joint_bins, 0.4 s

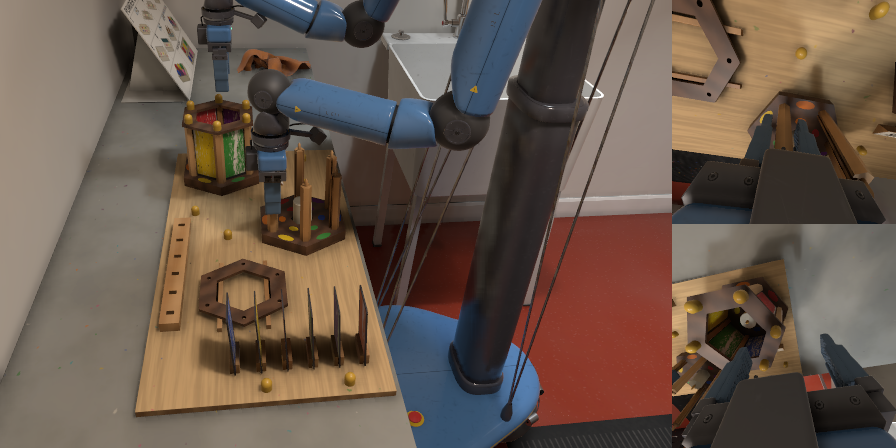R joints 5 17 98 0 -114 -5, 522 -254 216, 0 0 -100, 0 -100 0, 94. L joints -20 2 95 0 -98 21, 427 86 100, 0 0 -100, 1 -100 0, 32. Torso joints 815. Base. Camera 457 1041 726, -13 -81 -58, -99 13 4

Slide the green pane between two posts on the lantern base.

131 123 135 127 129 122 255 128 128 136 128 120 128 86 128 128 128 128
